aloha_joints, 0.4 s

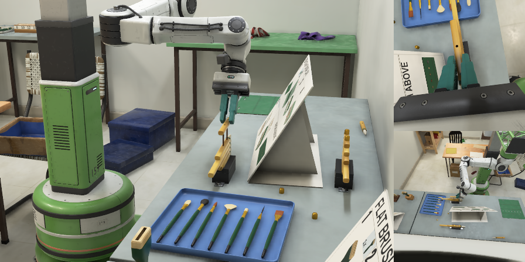R joints 105 85 -92 114 -131 95 97, 597 -429 955, 1 -59 -81, -100 -2 0, 13. Torso joints 410. Base. Camera 873 -1752 1373, -25 91 -32, 97 26 -1
[1.827, 1.486, -1.608, 1.990, -2.283, 1.658, 1.685, 0.14, 0.410, 0.000, 0.000, 0.000]

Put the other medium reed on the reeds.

[1.838, 1.473, -1.625, 1.978, -2.309, 1.631, 1.680, 0.00, 0.410, 0.000, 0.000, 0.000]
